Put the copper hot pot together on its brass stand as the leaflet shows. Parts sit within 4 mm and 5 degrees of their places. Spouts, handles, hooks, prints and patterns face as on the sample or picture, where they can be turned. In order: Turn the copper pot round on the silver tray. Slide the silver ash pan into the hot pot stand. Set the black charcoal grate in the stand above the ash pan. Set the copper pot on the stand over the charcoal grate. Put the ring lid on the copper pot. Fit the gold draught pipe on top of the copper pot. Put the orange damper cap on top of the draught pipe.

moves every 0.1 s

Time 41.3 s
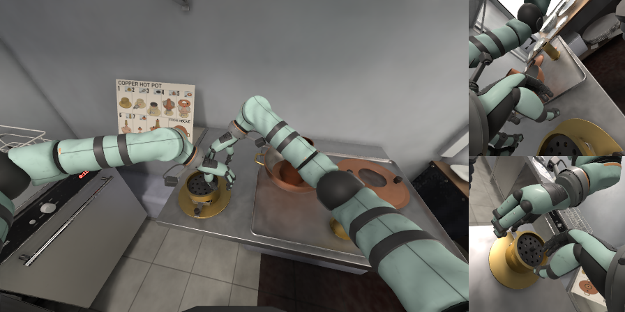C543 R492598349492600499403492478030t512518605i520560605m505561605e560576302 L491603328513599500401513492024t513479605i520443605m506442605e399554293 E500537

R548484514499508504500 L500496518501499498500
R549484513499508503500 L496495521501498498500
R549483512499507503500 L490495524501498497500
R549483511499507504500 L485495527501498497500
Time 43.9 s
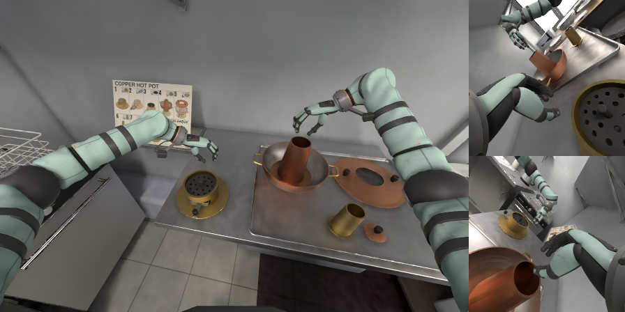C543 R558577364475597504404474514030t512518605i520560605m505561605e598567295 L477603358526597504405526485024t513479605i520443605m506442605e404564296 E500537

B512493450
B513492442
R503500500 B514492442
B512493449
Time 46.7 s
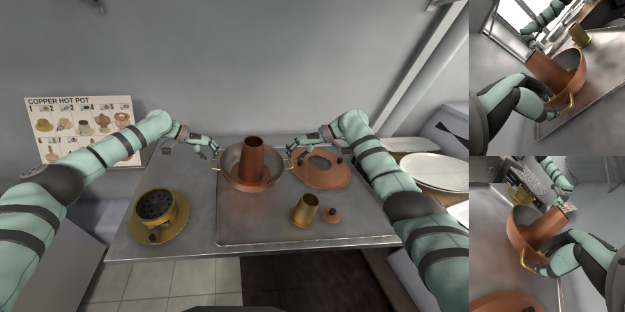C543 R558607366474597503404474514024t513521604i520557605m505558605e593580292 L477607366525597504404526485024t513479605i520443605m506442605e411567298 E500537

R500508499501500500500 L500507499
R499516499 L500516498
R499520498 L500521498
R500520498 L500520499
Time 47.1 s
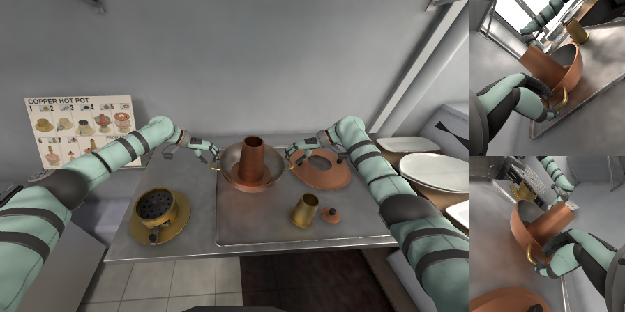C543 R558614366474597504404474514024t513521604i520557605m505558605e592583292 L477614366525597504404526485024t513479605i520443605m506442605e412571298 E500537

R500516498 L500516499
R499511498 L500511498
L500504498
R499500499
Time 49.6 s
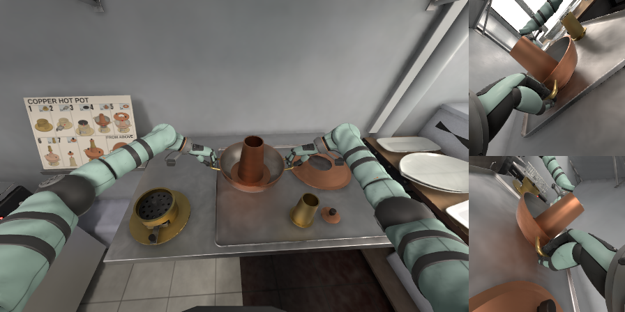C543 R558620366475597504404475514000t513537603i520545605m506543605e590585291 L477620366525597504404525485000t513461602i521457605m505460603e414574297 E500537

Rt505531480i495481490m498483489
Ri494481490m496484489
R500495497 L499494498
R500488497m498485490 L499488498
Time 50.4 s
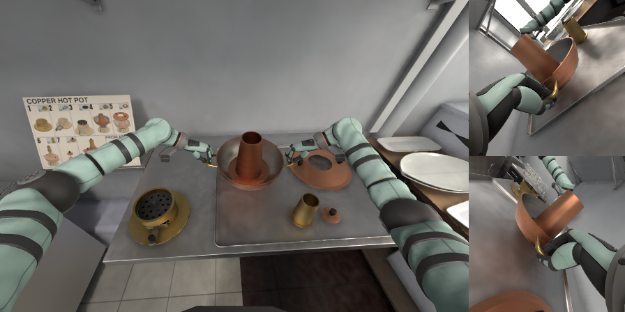C543 R554613364475597504404475514000t514539602i521543605m505540604e592585289 L474613363525597504405525484000t513461602i521457605m505461603e407569295 E500537

R469479480500498501500 L468477477501499499500e467489482
R466480479 L465480475500499500500e467490479
R466481479500498501500t504528482 L465482474500499500500e469490478
R466483479500498500500 L465484474500499500500e471490476
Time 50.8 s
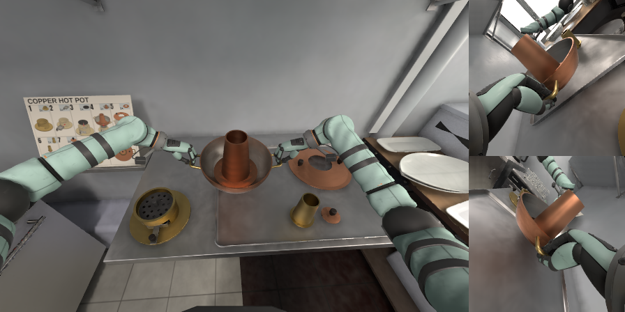C543 R540606356475597504404475512000t514539602i521543605m505539604e594588287 L460606353525597505405526482000t513461602i521457605m505461603e392564285 E500537

R466483479500498500500 L465483475500499500500e473489475
R465484479500498501500 L464484475500499499500e476490475
R465485479500498501500 L464486475499499500500e478489474
R465486479500498501500 L464487475500499500500e480487473
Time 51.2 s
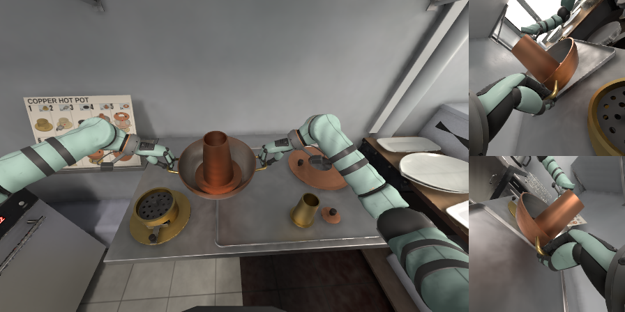C543 R527602349475597503404475510000t514539602i521543605m505539604e592590287 L446601345525597506405526480000t513460602i521457605m505461603e380559273 E500537

R464488479500498501500 L463489475500499500500t504473483i494518490m499514490e482488473
R464489480500498501500 L463489476500499500500e484487472
R464490481 L463490476500499500500
R463491481500498500500 L463491477500498500500e488494473
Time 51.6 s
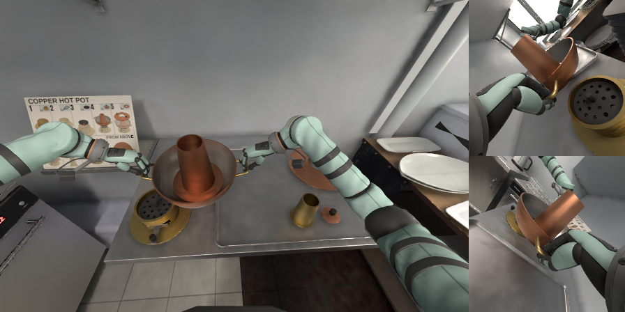C543 R509598340475597502403475507000t514539602i521543605m505539604e586591290 L429598334525597506406526478000t513461602i520457605m505461603e372554260 E500537

R463492481 L463493477e490501474
R463493481501498501500t503527483i493481490m498485490 L462494477499499500500e492503475
R463492481501498501500 L462494477500499500500e493501475
R463492481500498501500 L462495477500499500500e494505476
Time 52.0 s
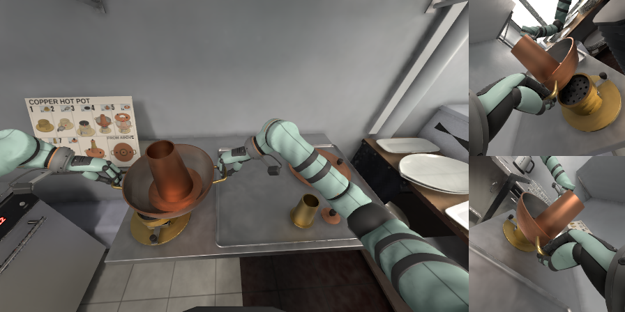C543 R492597333475597502403475505000t513539602i521543605m505539604e578592293 L412597325525597507407526476000t513460602i520457605m505461603e368554247 E500537

R465494482500498501500 L464495478500498500500e495512477
R470494485 L469495481e497516482
R478494488 L477495485e499515489
R489495493 L488495491e500508495
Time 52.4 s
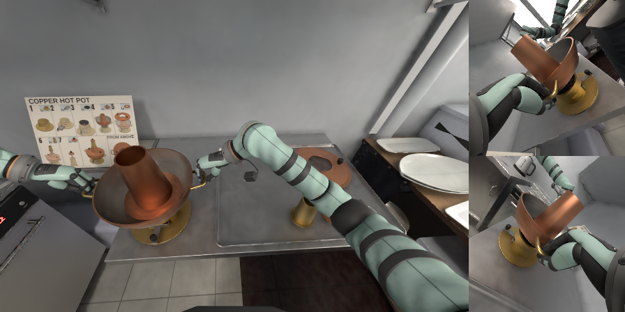C543 R479597327475597501403475503000t513539603i521543605m505539604e569591295 L399597318525596507407526474000t513460602i520457605m505461603e367559238 E500537

R499497496500499501500 Le500502501
Ri493480489m498485489 L501496498t503474484m499514490
hold
R502496499 L501496498
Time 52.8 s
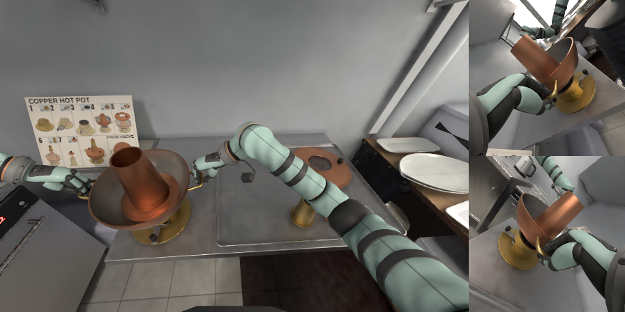C543 R477596327475597501403475503000t513539602i521543605m505539604e568591295 L398597317525597507407526474000t513460602i520457605m505461603e367559238 E500537

R503501497 L502501494500499500500e500508498
R505506495501499500500 L503506492e501518495
R504509496 L503509494m498514489e502522498
R503509498 L502509497e503520501
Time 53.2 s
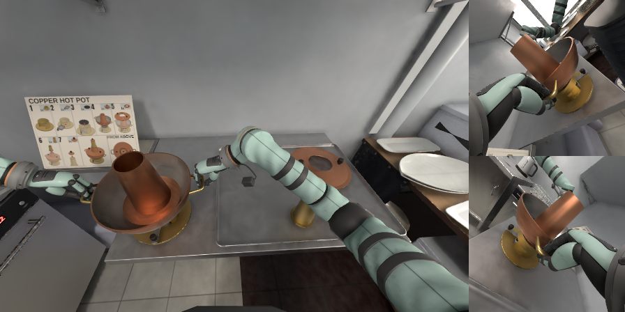C543 R478600326475597502403475502000t513539602i521543605m505539604e569594293 L398600315525597507407526473000t513460602i520457605m505462603e367564236 E500537

R503509499t503526484 L501508498
R502505499 L501505499
R502504500 L501504500
R502503502 L501503501
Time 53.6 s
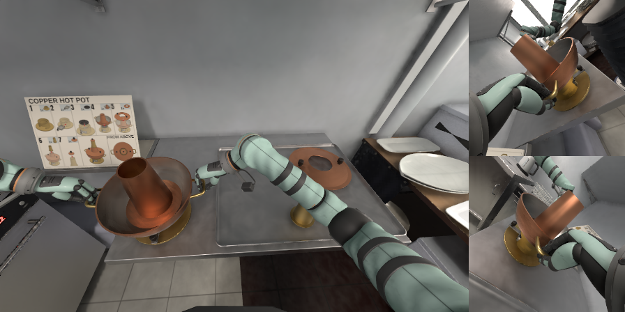C543 R478605326475597501403475502000t513539602i520543605m505539604e569596291 L399605316525597507407526473000t514461602i520457605m505462602e368569236 E500537

R502501501 L500500501
hold
Ri493479489m498484488
Rt502526485 L501497498
R503499499t502520489i495484492m498488491 L501499498t501480490i496513494m498511493
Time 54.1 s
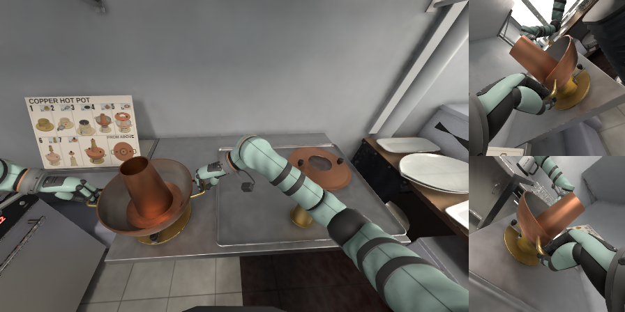C543 R478606327475597501403475502000t513539602i521543605m505539604e568597292 L398606316525597507407526473000t514460602i520457605m505462602e368570237 E500537

Rt500507497i498494497m500496497 Lt500493497i499505498m499504498
R504498500t500499500i500500499m500501500 L500498498t500501500i500499500m500499500
Ri500501500m500501500 L499497499t500502500
Rt499498500i500501500m499501500 Lt500503500i499499499m501498499
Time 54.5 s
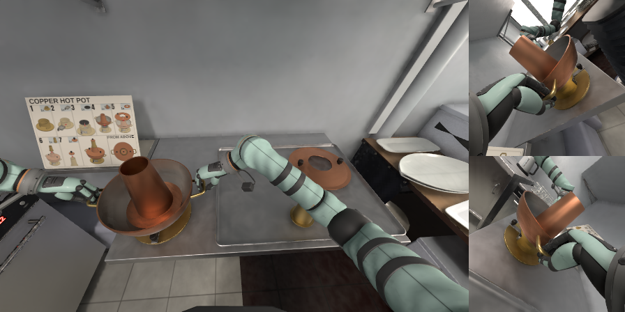C543 R478606327475597501403475502000t514538603i521546606m506542605e568597292 L398606317525597507407526473000t514461602i521454605m505460603e368570238 E500537

R503498499t499497500i499501499m500501499 L500497499t500503500i499499499m500499499
R503497499t499493500i500504499m500506499 L500496498t499507501i500496499m500493500
R503497500t499486501i500511499m500515499 L500496498t499515502i501488500m501484501
R503497500t499487501i500513499m500518499 L500496499t499514502i501487500m501481501
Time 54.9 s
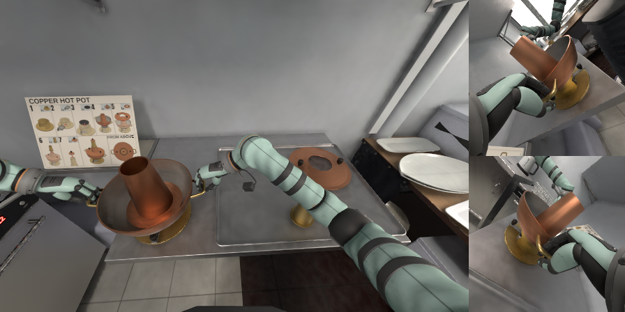C543 R479605327475597501403475502005t513532603i521550605m506548604e569597292 L397606316525597507407526473003t514467603i521450604m505453603e368570237 E500537

R503497499t499490502i499509500m499516500 L500497499t499511501i499492500m500484501
Ri499503500m500505501 L500498498i499497501m500495502
Rt500497501i499499501m500499501 L500498498t500503500m500501501
Rm500496501 L500498499m500504501
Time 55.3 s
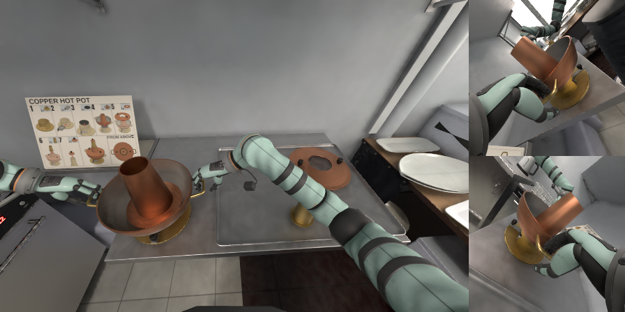C543 R479605327475597501403475502025t512522605i520559605m505561605e569596292 L397605316525597507407526473024t513478604i520442605m505440605e368569238 E500537

Li500501500
hold
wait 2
R502498499 L502498499
R503498499 L503498499
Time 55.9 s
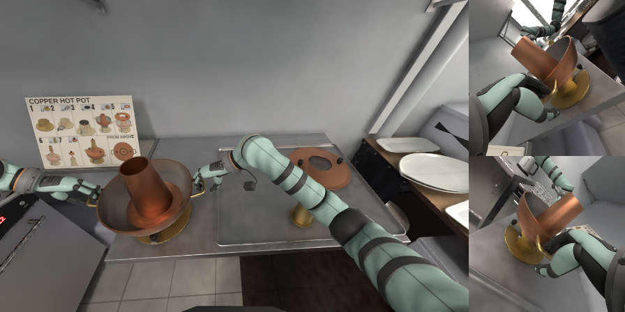C543 R479605327475597501403475502024t513521605i520558605m505558605e569596292 L397605317525597507407526473023t513478604i520442605m505442605e368570238 E500537

hold
hold
hold
R501489498 L501489498
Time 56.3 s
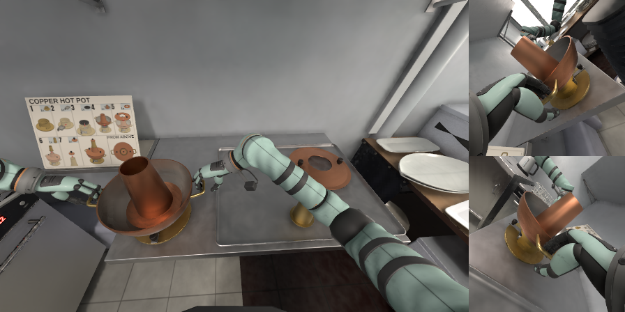C543 R480604327475597501403475502024t513521605i520558605m505558605e569596292 L397605317525597507407526473023t513478604i520442605m505442605e368570238 E500537

R501479498 L501480498e499495501
R502474499 L501475499e500497502
R502473500 L501473499e499493503
R501474502500502500500 L503475501500498501500e499490503
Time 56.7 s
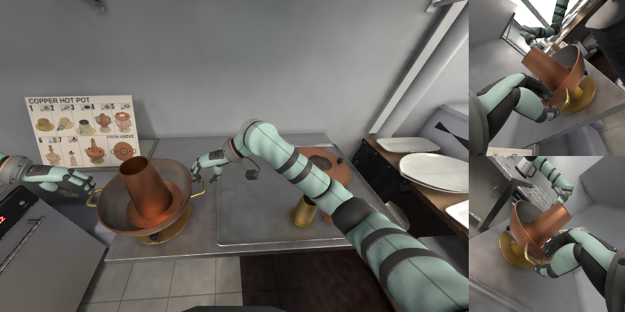C543 R480594327475597502403475502024t513521605i520558605m505558605e570590295 L397594316525597507407526473023t513478604i520442605m505442605e367566238 E500537

R502477507499505499500 L505480504500497501500
R504475518499509498500 L511483513500494501500
R505473528500514497500 L518486523499490502500
R506471536500516497500 L524486532499487503500
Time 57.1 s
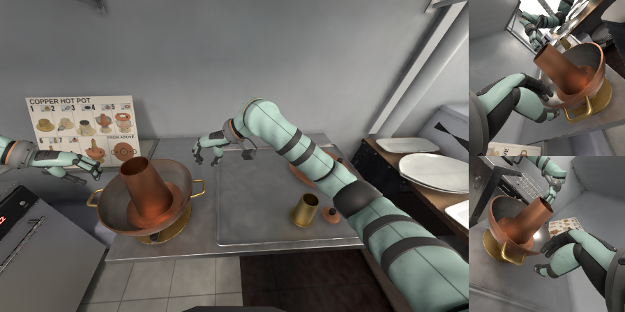C543 R481583338479598504404479518024t513521605i520558605m505558605e569581301 L403588325521597508410523462023t513478604i520442605m505442605e368563242 E500537

R507472539499517497500e490472512 L528487537499486503500
R509476538499517497500e489474510 L530488540499485503500
R510481536500515497500e490477507 L531489540499485503500
R511487533500514497500 L533490538499485503500
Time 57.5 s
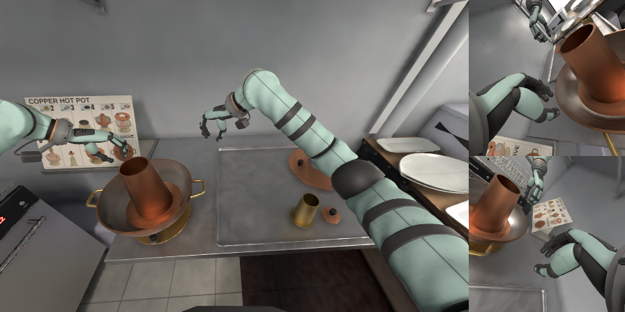C543 R485574354485599506410484541024t513521605i520558605m505558605e565569304 L415584342514599509420517442023t513478604i520442605m505442605e371562256 E500537

R513494530500513497500 L535491536499484503500
R516501529500512497500 L538492534499484503500
R520508528499513498500 L541494532499485503500
R523515527499514498500 L543496529499485503500
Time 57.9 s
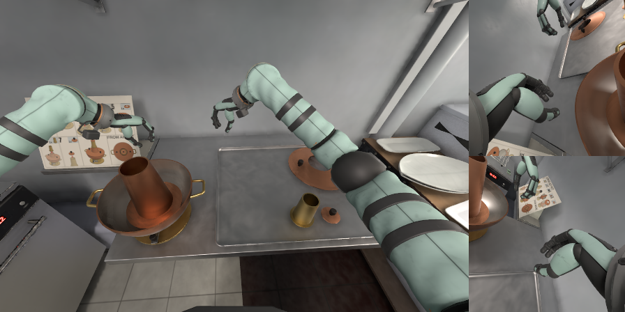C543 R491575366489599507418488556024t513521605i520558605m505558605e564564305 L429582356508599508433512427023t513478604i520442605m505442605e379561272 E500537

R526522526499516497500 L545497526498485502500
R528528523498517497500 L547498523498485502500
R529532521498517497500 L549500520498484502500
R529534519498517497500 L550501517498484502500
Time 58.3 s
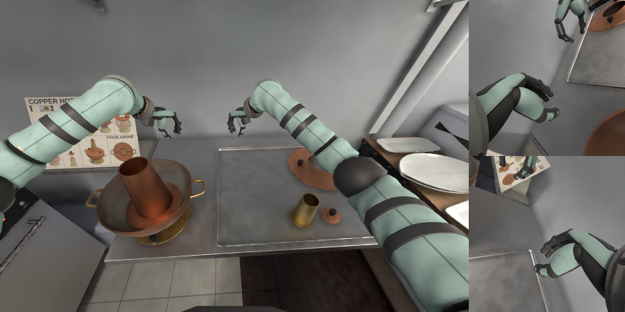C543 R504589379496600505436494577024t513521605i520558605m505558605e566567304 L451582367503600505454506411023t513478604i520442605m505442605e392559287 E500537

R529534518497518498500 L550501516497485502500
R527534517497517498500 L548502515497486502500
R524533515498516498500 L545502513498487501500
R518526510499512498500 L535501510499489501500
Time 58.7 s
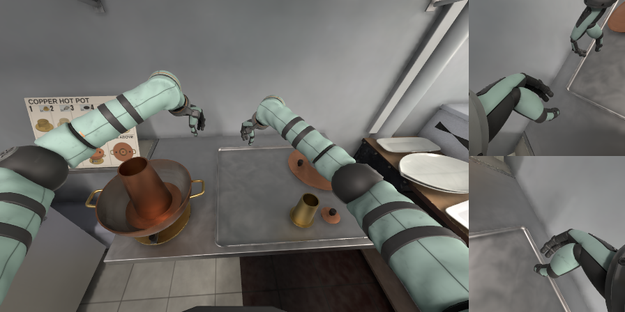C543 R515605386499600500457499590024t513521605i520558605m505558605e565571303 L470583374500600501473501404023t513478604i520442605m505442605e410556299 E500537

R511518505499508499500 L524500506499492501500
R504508501 L512499502
hold
hold
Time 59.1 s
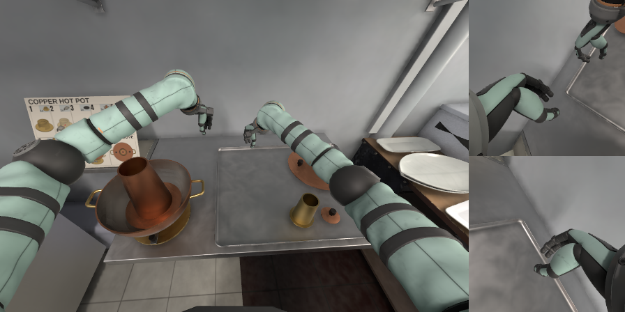C543 R517609387500600500462500592024t513521605i520558605m505558605e564572303 L475583375500600500478500403023t513478604i520442605m505442605e417555302 E500537

hold
R501498499500501500500
hold
hold
L500499499
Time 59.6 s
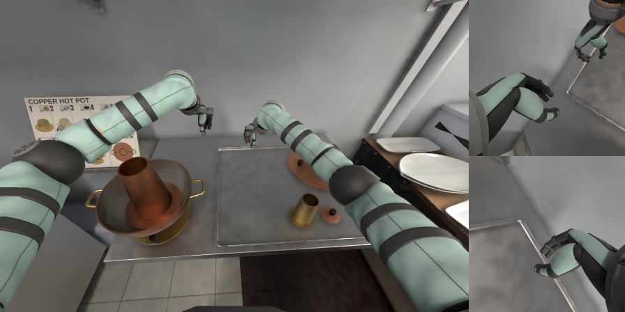C543 R517609387500600500462500593024t513521605i520558605m505558605e564572303 L474584376500600500478500403023t513478604i520442605m505442605e417555302 E500537

hold
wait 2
R500499498 B500497498
B502488493
B503475486
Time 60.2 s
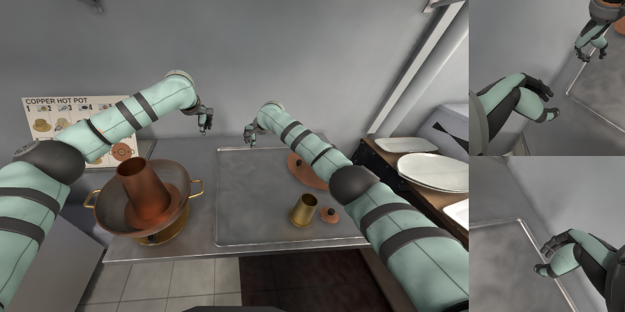C543 R518608388501600500462500593024t513521605i520558605m505558605e566572304 L475584376500600500478500403023t513478604i520442605m505442605e419555302 E500537

B505463479
R509499499 B506452473
B506444469
B506440466
